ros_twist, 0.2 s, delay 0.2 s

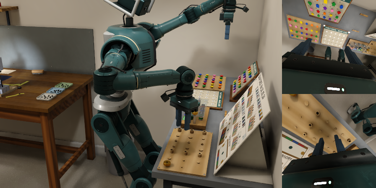R 361 -382 86, 0 0 -100, -79 62 0, 35. L 501 226 343, 0 0 -100, 0 -100 0, 110. Base. Camera 500 -1527 655, -25 90 -36, 97 26 -1

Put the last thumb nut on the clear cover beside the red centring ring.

right_twist: {linear: {x: -0.025, y: -0.130, z: -0.022}, angular: {x: 0.01, y: -0.02, z: 0.72}}
right_gripper: {position: 0.035}
left_twist: {linear: {x: 0.000, y: 0.000, z: 0.000}, angular: {x: 0.00, y: 0.00, z: 0.00}}
left_gripper: {position: 0.110}
cmd_vel: {linear: {x: 0.000, y: 0.000}, angular: {z: 0.00}}
